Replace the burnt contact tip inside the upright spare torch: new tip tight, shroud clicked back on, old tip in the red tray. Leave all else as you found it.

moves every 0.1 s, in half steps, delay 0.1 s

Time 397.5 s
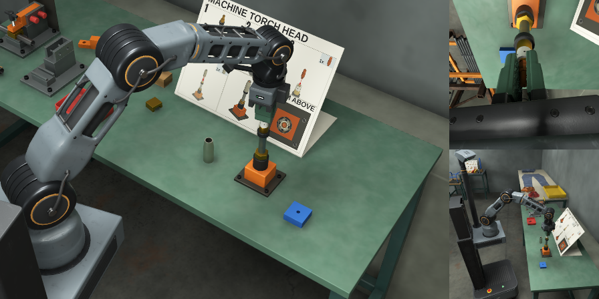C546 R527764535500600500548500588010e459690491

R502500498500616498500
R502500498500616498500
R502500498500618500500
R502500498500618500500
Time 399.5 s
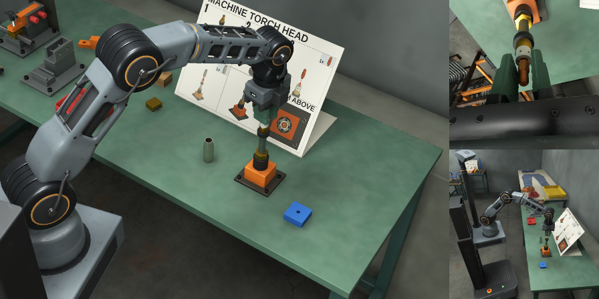C546 R528764535501600500562500578019e459690491

R500500500500384500500
R500500500500384500500
R498498500500384500500
R500500500500384500500
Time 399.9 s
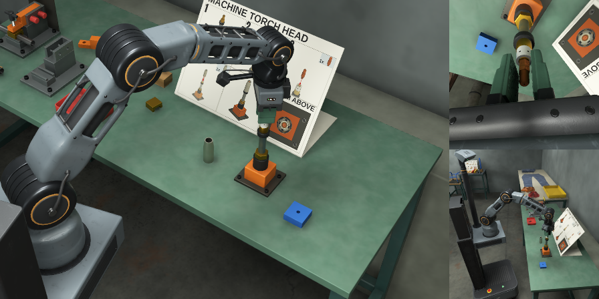C546 R528764535500600500480500598019e459690491

R500500500500384500500
R500500500498384500500
R500500500500384500500
R500500500500384500500
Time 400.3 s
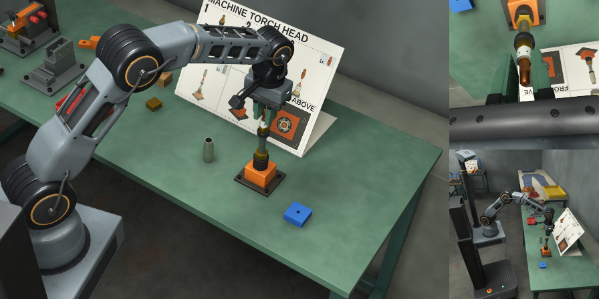C546 R528764535500600500412500548019e459690491

R500500500500384500500
R500500500500384500500
R500500500500382500500
R500500500500382500500
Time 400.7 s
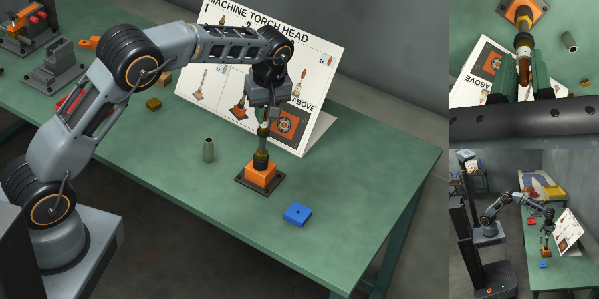C546 R528764535500600500407500464019e459690491

R500500500500384500500
R500500500500392500481
R500500500502432500500
hold
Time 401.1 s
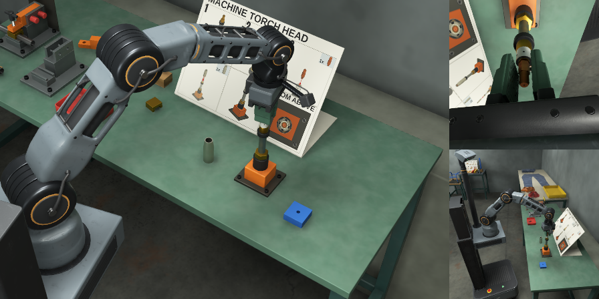C546 R528764535500600500466499406019e459690492

hold
hold
hold
hold
